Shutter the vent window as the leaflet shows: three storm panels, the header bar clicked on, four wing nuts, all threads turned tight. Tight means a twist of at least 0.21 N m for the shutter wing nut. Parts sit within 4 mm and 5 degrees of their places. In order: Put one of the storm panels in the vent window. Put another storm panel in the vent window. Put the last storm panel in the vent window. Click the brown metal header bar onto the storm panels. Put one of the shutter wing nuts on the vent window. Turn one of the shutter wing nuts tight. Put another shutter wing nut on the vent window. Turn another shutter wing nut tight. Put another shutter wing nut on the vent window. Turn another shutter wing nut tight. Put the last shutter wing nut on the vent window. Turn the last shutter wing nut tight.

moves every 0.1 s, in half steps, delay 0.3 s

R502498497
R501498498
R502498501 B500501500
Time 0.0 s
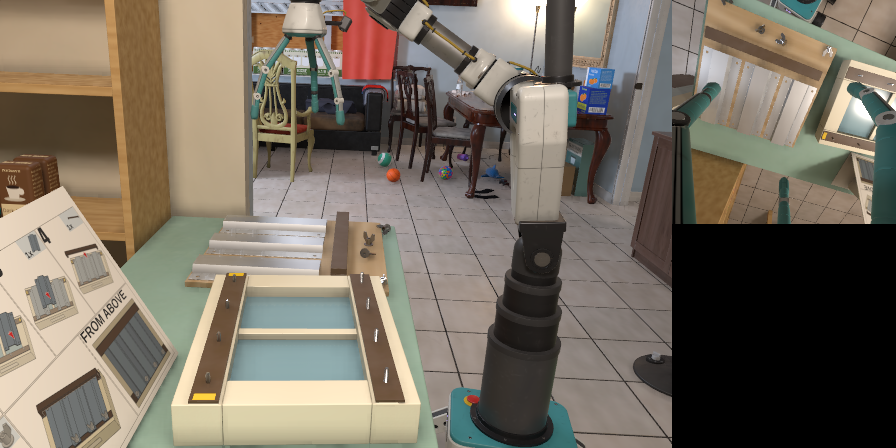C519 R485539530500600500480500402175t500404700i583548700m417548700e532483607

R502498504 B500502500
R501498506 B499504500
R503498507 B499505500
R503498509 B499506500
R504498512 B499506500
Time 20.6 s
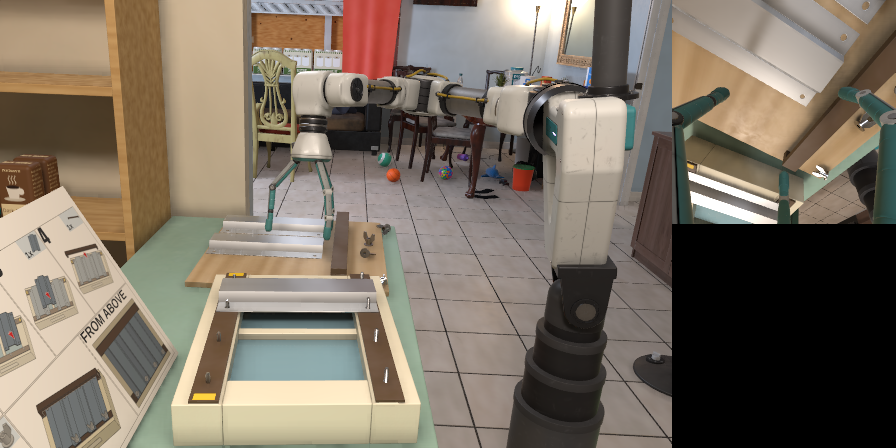C519 R488601535499598479600500497155t500416699i573542700m427542699e556535612

hold
R501500498
R501512498
R501528498
R501546498
R498554499
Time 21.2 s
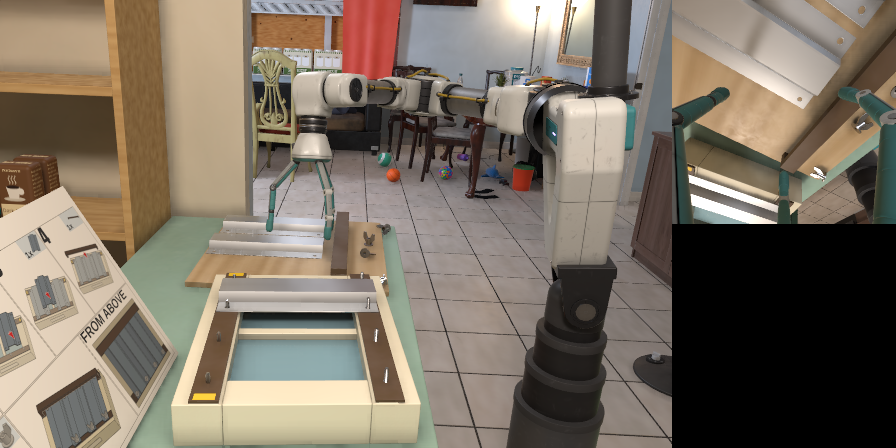C519 R488601536499598479600500497155t500416699i573542700m427542699e556535613

R484548499
R468534498
R449518498
R439508498
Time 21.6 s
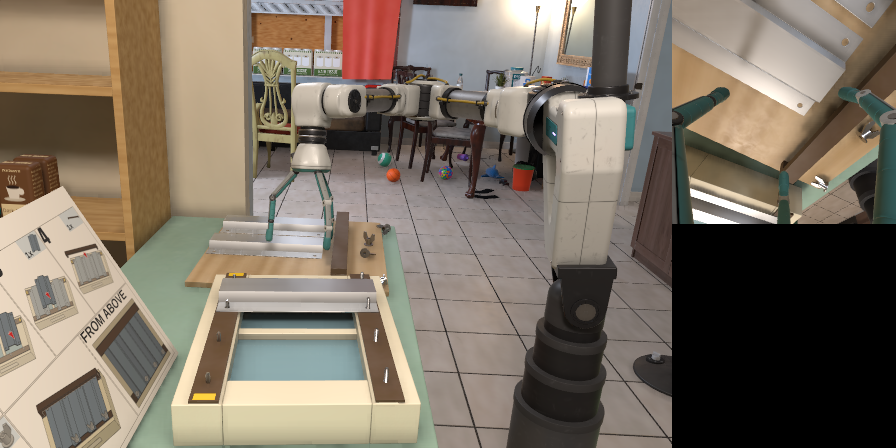C519 R488608536500598479600500497155t500416699i573542700m427542699e556539612

R436502499
R442496501e468496476
R458484499
R471470500i499497500
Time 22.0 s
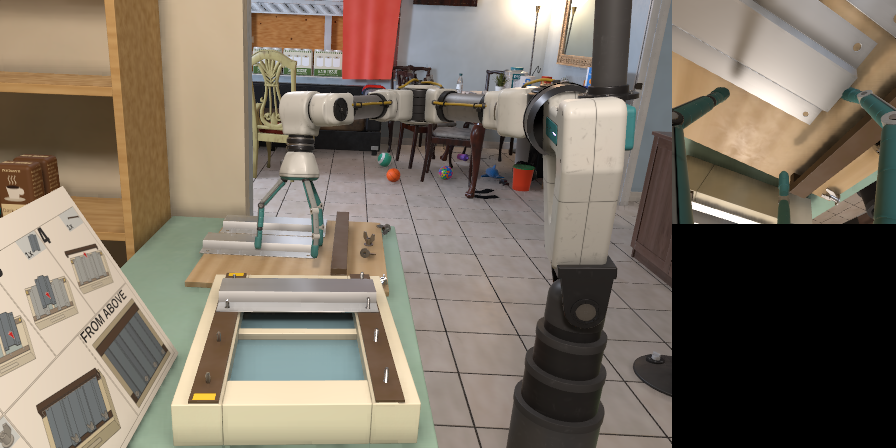C519 R480611536500598479600500497156t500416699i573544699m427542699e551541609

R464466512505500503500
R445468526510500507500
R418484542516500508500i500498501
R396498554521500509500e451488454
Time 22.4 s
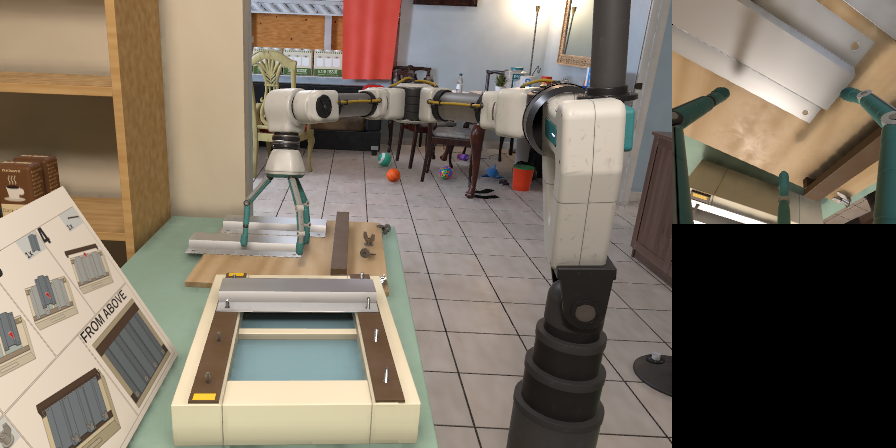C519 R473608537499598479600500497155t500416699i573543699m427542699e548539606

R382508559524502511500i500501500
R379510562524502511500
R389512557524502511500
R405510550521500509500
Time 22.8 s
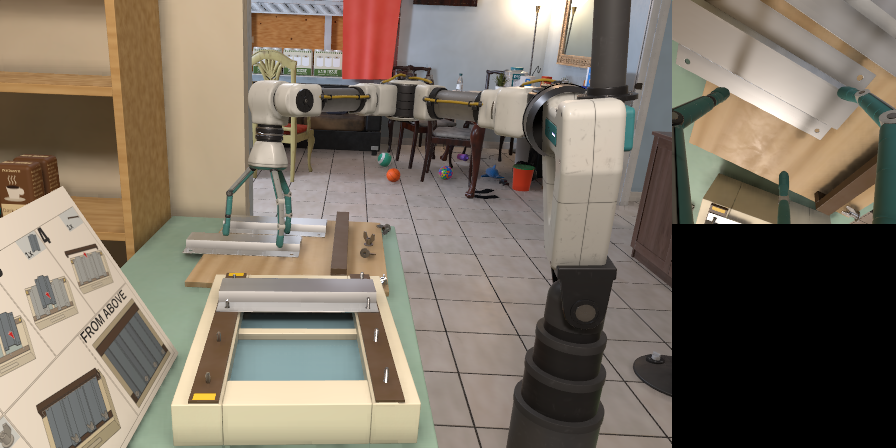C519 R459607544496599488600504497155t500416699i573541700m427542699e541537600

R437506535514500507500
hold
hold
hold
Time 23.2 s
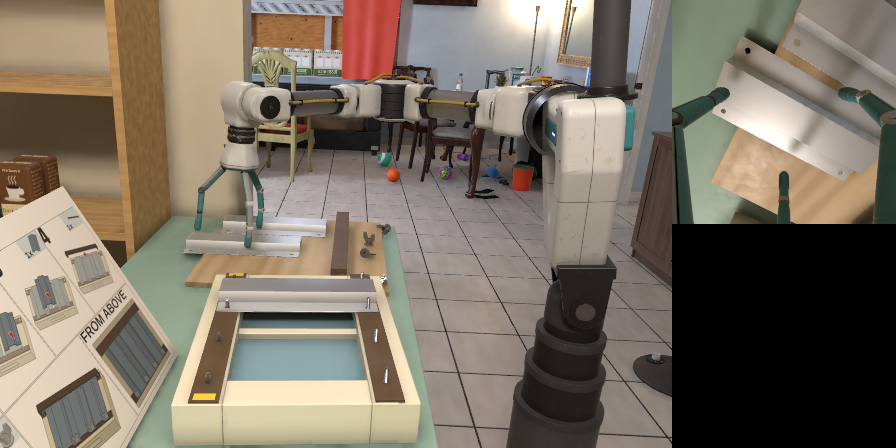C519 R443609553492600498600508497155t500416699i573542699m427542699e534537592

hold
hold
R504506498501500503500
R508516495501498506500
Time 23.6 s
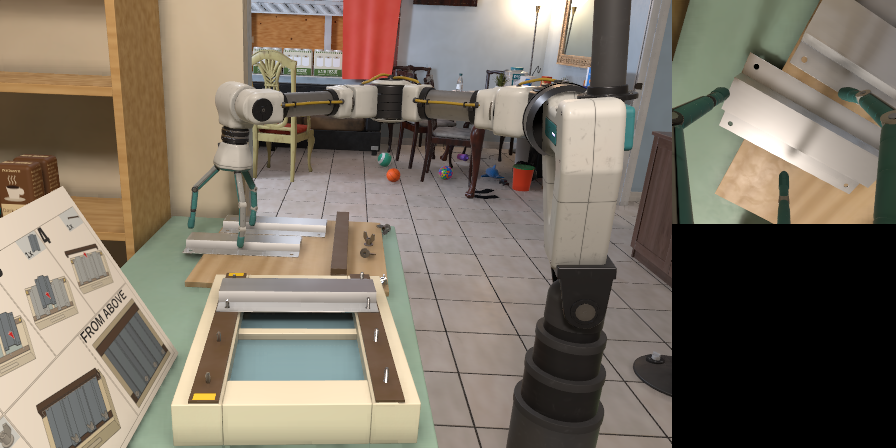C519 R441609555490600500600510497155t500416699i573542699m427542699e533537591

R508526495
R505530496500496500500
R499524497499498490500
R493518496500498481500t500503500i497498500m503499500
R491510496t500509500i492496500m507496500
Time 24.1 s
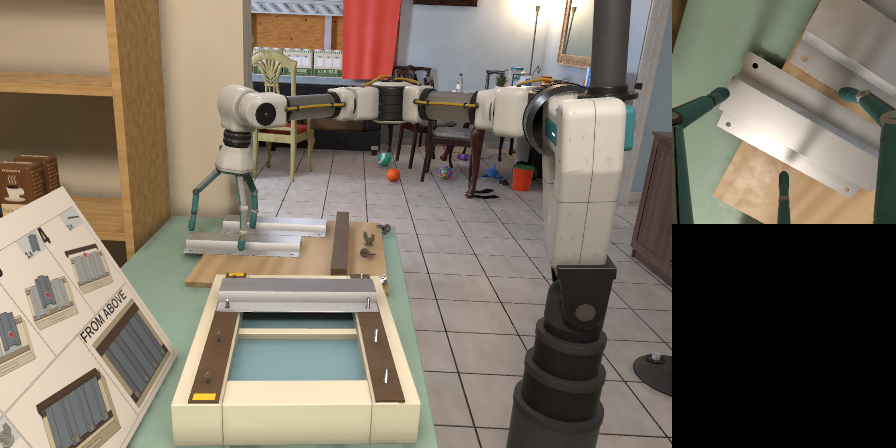C519 R442612554488599500599512498155t500416699i573542699m427542699e534539592

R491508496t500513500i489494500m511494500
R494506498500500493500t500514501i490494500m499500500e482496476
R496504499t500505502i497498501m504498501
R494502498t500507502i492496502m510495502
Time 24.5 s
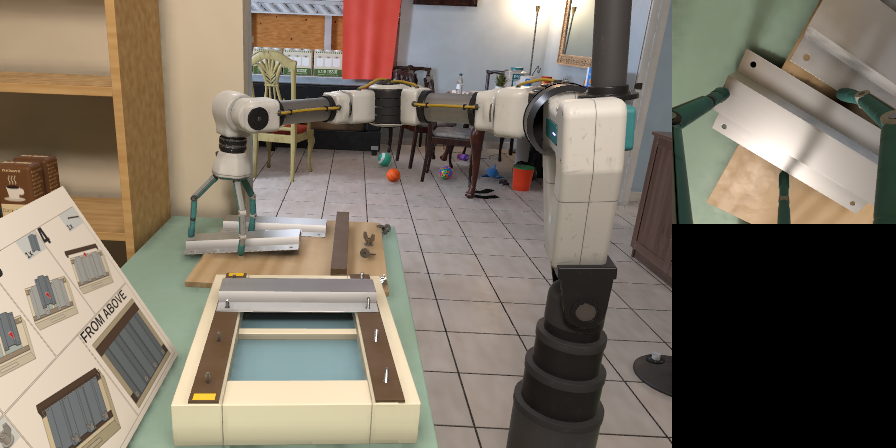C519 R441615554495600500600505499147t500418699i567539699m430540699e531539587

R494502498t500507502i491495502m513493502
R494502498t500510501i488494501m514493502
R494502498
hold
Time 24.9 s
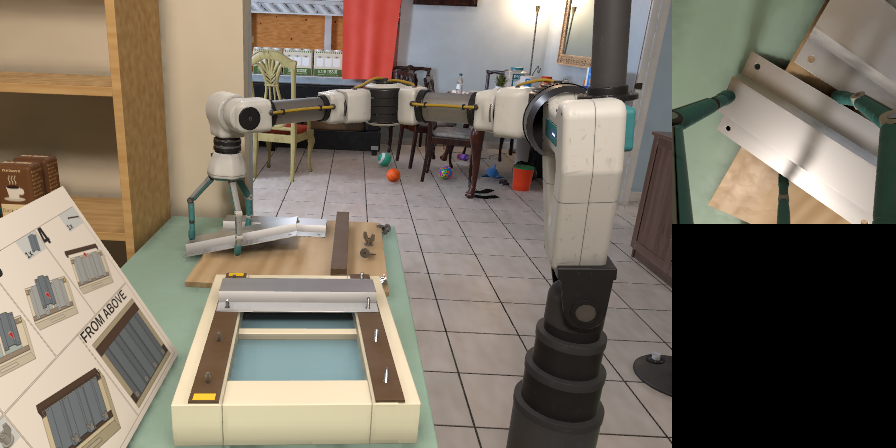C519 R440615554496600500600504499138t500425700i564536700m433538700e529538586

hold
hold
hold
hold
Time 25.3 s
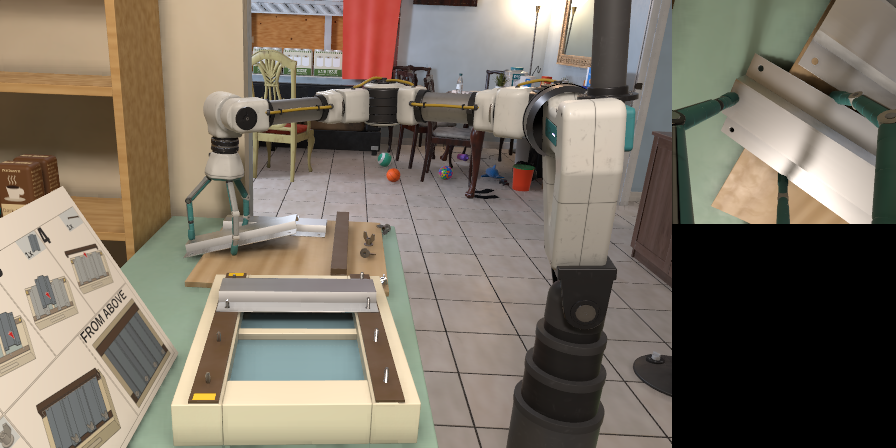C519 R438615554496600500600504499133t500429700i563534700m433537700e529538585

R501496498501500498500
R503488499502500501500
R506474499501500513500t500505501i488495501m514494501
R508458498501500524500
R514446493501500539500
R520440484500500548500
R531442456499498542500
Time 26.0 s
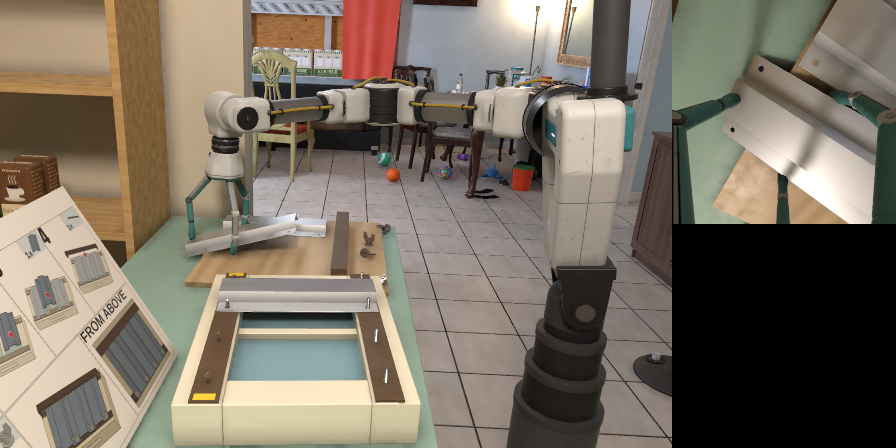C519 R438614554493600500600507499129t500433700i564533700m434534700e531538588

R544448426498498532500
R554454395
R561458373500498507500e489486488
R565460361e474480471
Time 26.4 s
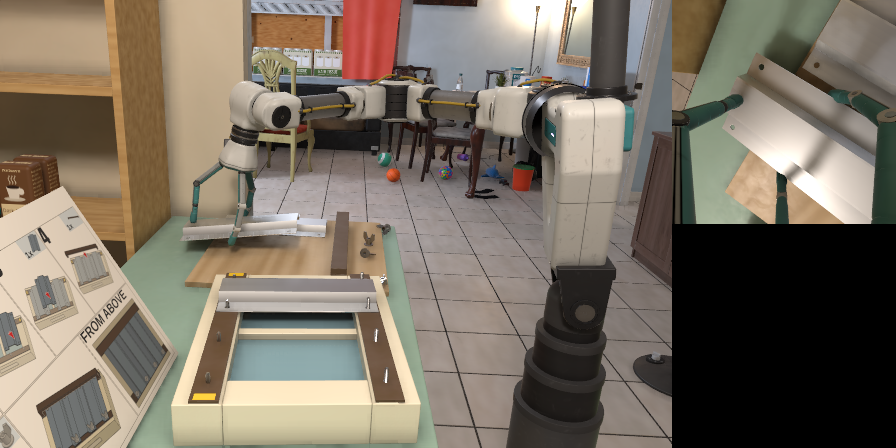C519 R439605552470596501596530499128t500434701i564532700m435534700e540537599

R567462357499496497500e466478461
R568464358e460480452
R568464358e455482444
R568466356499498497500e452482438
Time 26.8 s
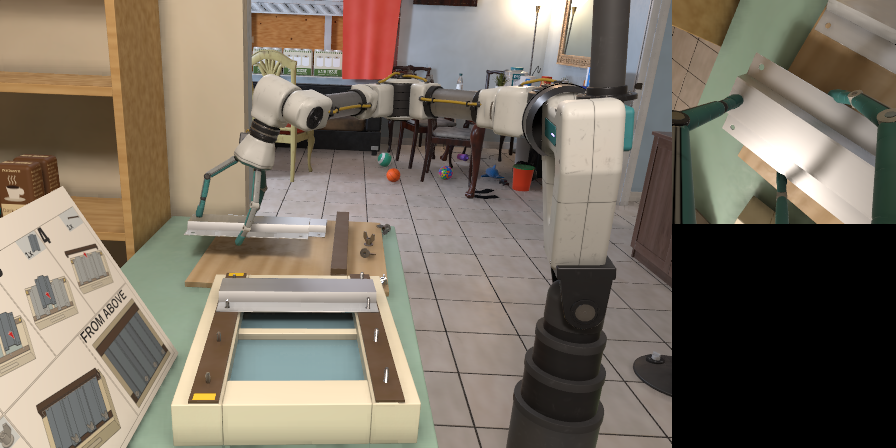C519 R448599533465594500594535500128t500434701i564532700m435534700e538535597

R566466355499498497500e450480430
R560472353499498497500
R552478350499496497500
R546486346501496496500
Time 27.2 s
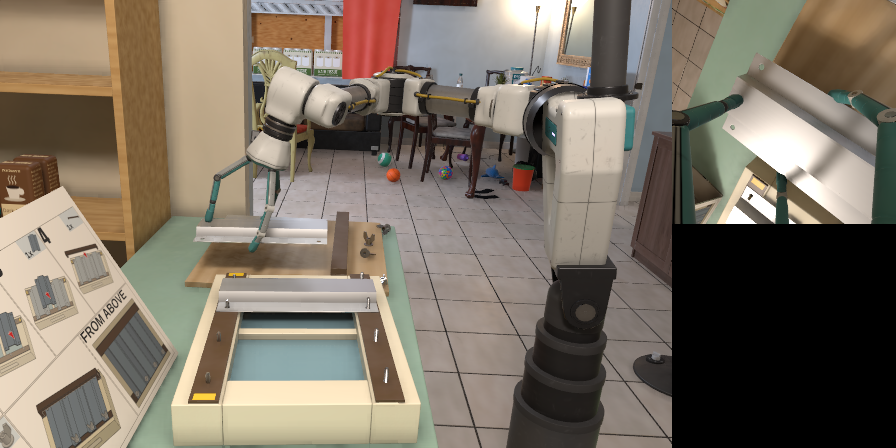C519 R458594512466594499594534501128t500434701i564532700m435534700e531532588

R538492343
R534494341501498496500
R533496340499498497500
R534496341499498497500
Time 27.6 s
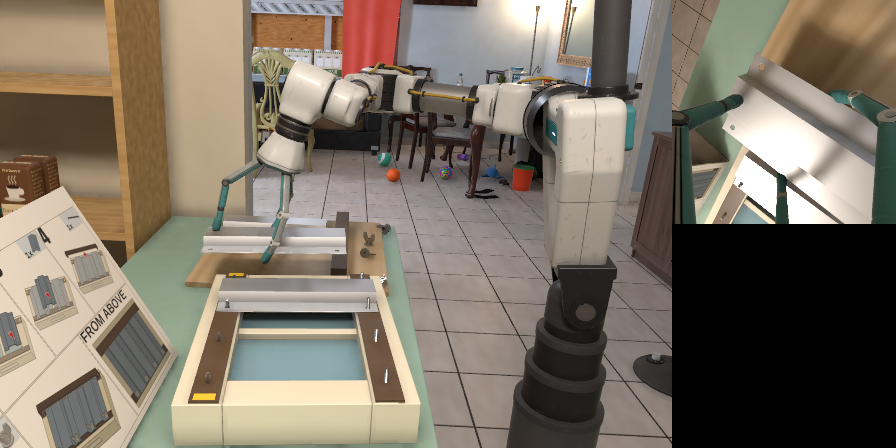C519 R465592489467594499594533503128t500434701i564532700m435534700e522530572

R534496341e469492368
R533496343499496497500e477488363
R532496342
R532498342
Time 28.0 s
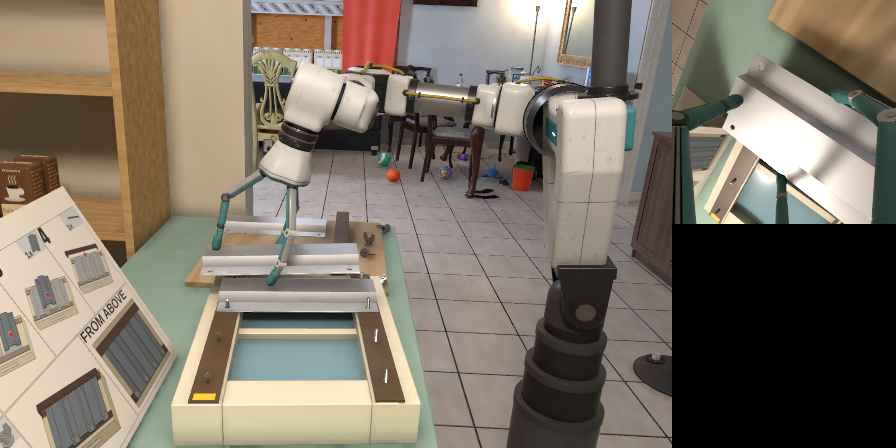C519 R470591466469595499595531503128t500434701i564532700m435534700e516529552

R533500340498498499500
R532508344498498499500
R531514353
R526518379498498499500
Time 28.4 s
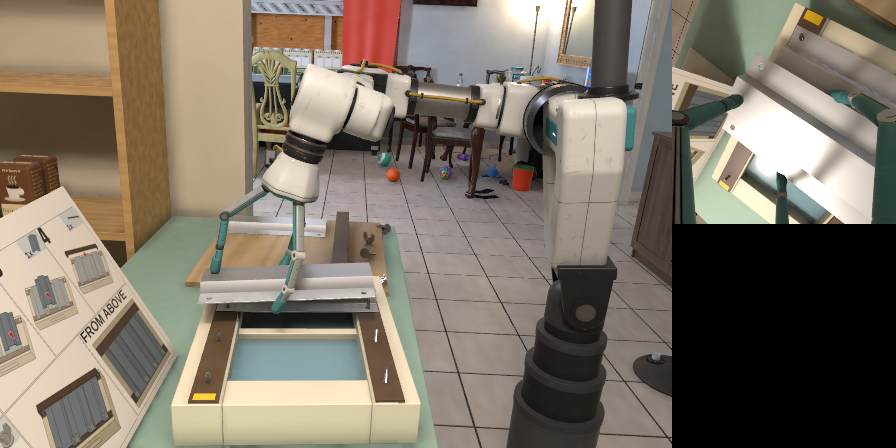C519 R475591442470595498595530505128t500434701i564532700m435534700e514527530

R521516409498498499500
R513510444
hold
hold
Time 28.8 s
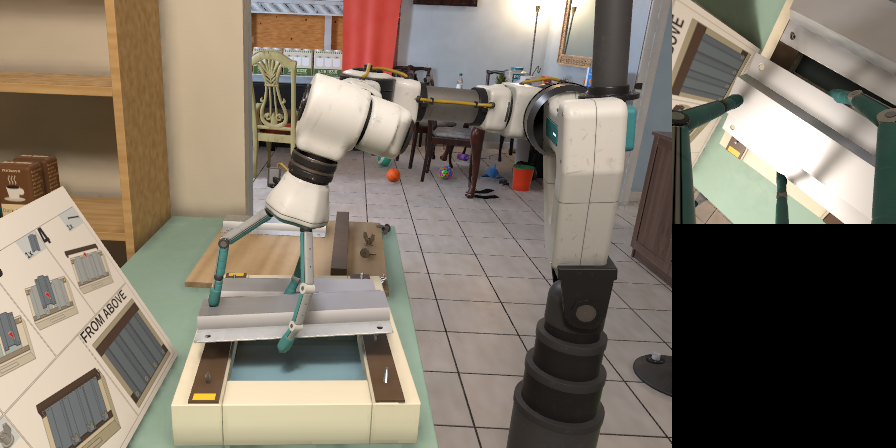C519 R479594420471596498595529505128t500434701i564532700m435534700e516529511

hold
hold
hold
hold
